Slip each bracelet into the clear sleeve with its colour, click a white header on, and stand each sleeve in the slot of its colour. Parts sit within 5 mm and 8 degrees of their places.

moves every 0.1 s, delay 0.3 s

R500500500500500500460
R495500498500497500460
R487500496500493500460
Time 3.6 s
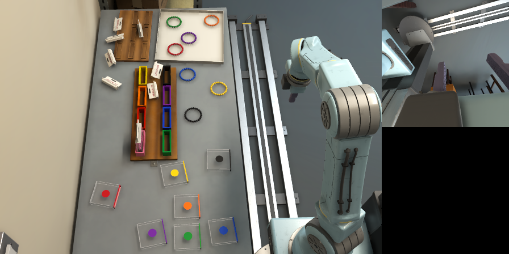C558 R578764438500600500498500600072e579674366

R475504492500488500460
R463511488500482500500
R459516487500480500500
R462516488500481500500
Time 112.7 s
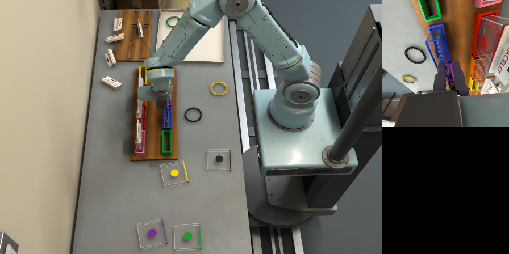C558 R478801458502600502400502498013e530688469

R502481515500501500500
R504485531500502500512
R505492546500504500500
R506498553500505500500
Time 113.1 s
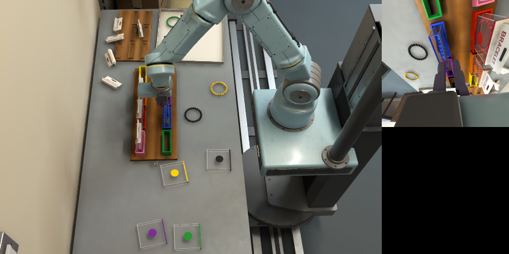C558 R479794459502600502400502498013e535685470

R507502557500504500500
R507503557500504501500
R507505557500505501500
R507506557500505500500
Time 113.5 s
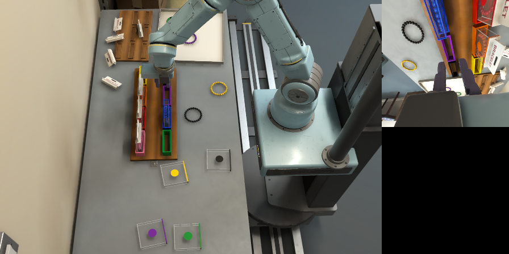C558 R481791479502600502400502504025e540684479

R507508558500504500500
R507508556500504500500
R507508556500504500500
R507510556500504500500
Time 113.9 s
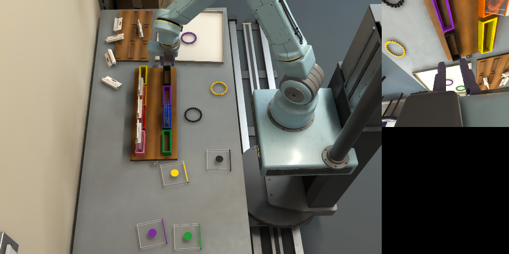C558 R485794504501600502401501511025e541686491

R507511557500505500500
R507511556500505501500
R507512556500504501500
R506513555500504500500
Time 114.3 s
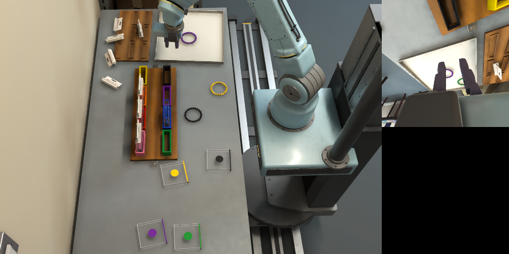C558 R488798528501600501401501517025e542692504

R506514555500504500500
R507515555500504500500
R507517550500504501500
R505518542500504501500
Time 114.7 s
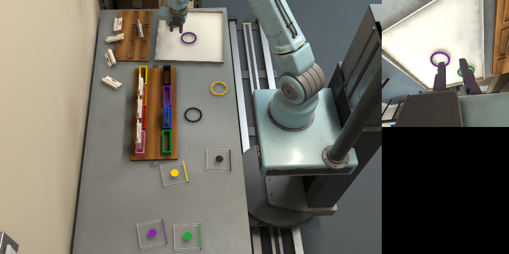C558 R491803553501600501403501524025e542701518

R503518530
R502515518
R500508507
hold
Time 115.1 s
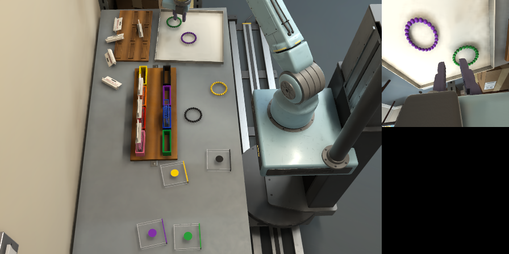C558 R495811573500600500404500529025e542712529

hold
R500500499500501500500
hold
R500500500
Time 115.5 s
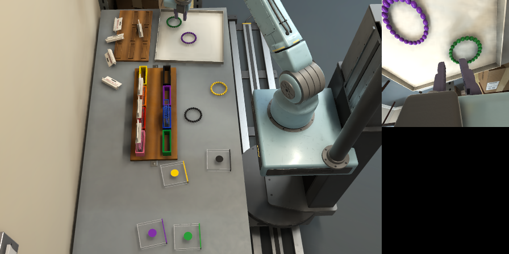C558 R495814576500600500404500529025e542714530

R500501501500499500500
R497507502500494500500
R495513504500489500500
R496515504500491500500
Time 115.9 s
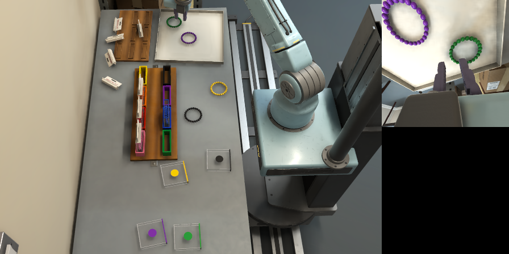C558 R495814576500600500405500530025e542714530

R499513502
R500508500
hold
hold
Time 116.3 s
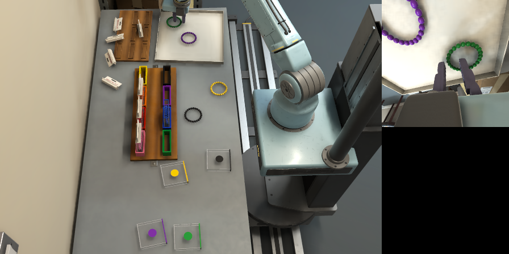C558 R493819578500600500402500519025e541719533

R500500500500500500475
hold
hold
hold
hold
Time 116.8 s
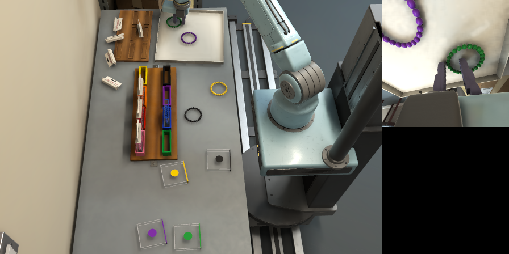C558 R493820577500600500402500519022e541719533

hold
hold
hold
R498490497
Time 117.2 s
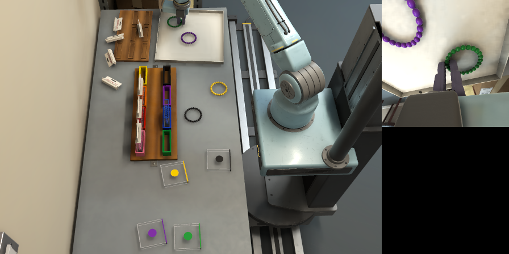C558 R493820577500600500402500519009e541719533

R496481491
R495479475500499500500
R496483458
R499486448500498500500
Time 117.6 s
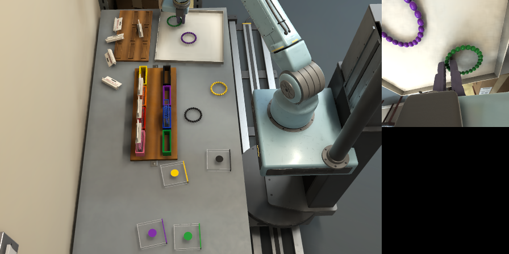C558 R493816576500600500402500519008e541717531

R502489445
R503491445500499500500
R504492444500498499500
R506493444
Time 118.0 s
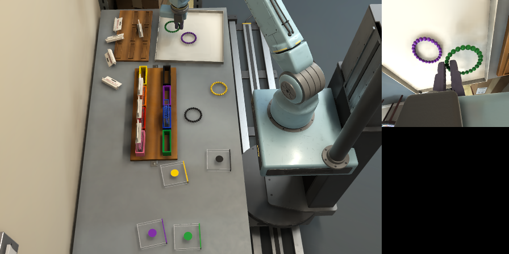C558 R492810555500600500401500517008e541704520

R506494446500498500500
R506495446
R507495445499499500500
R507496444499498500500
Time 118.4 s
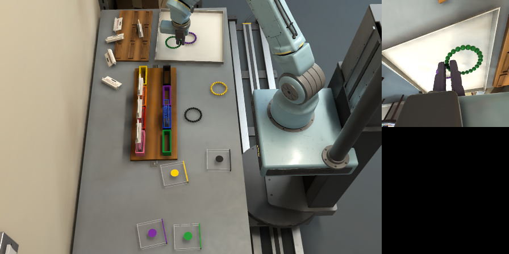C558 R494807531500600501401500514008e541694507

R507496445
R507496446500499500500
R508497445500498500500
R508497445
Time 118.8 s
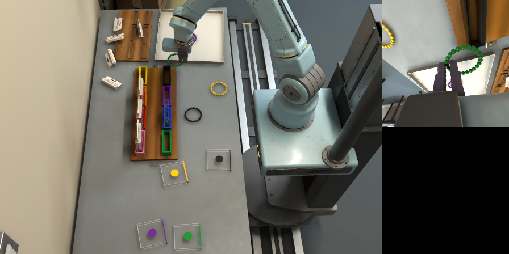C558 R496805507500600500401500512008e541687494

R508497445500498499500e499491466
R508498445e499493465
R508499445499498500500
R509498445
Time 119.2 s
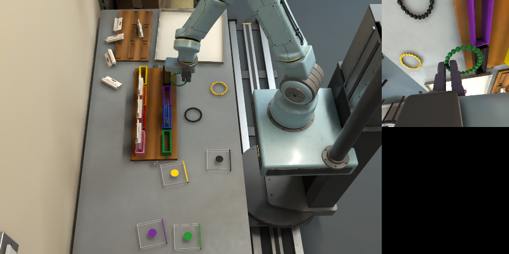C558 R499804482500600501400500509008e541683479

R509498445500499500500
R509499445500498500500
R509499445
R509500445500498500500
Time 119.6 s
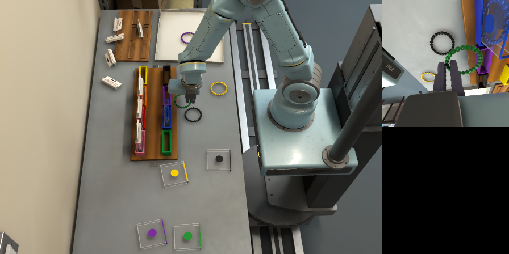C558 R503803458500600500400500507008e542680466

R509500445
R510501445500498500500
R511501445
R510501445499498500500
